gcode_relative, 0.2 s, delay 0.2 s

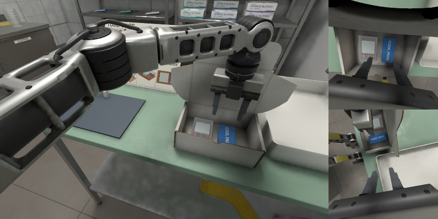R 495 -270 266, 1 21 -98, 100 -8 0, 32. L 489 -80 123, 0 -3 -100, -21 -98 3, 57. Base. Head 13 39. Camera 123 19 410, 75 18 -64, 23 -97 0

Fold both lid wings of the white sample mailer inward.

T2 G91 G1 X-3.0 Y43.1 Z18.4 A-3.6 B-2.2 C-14.0 S44.4
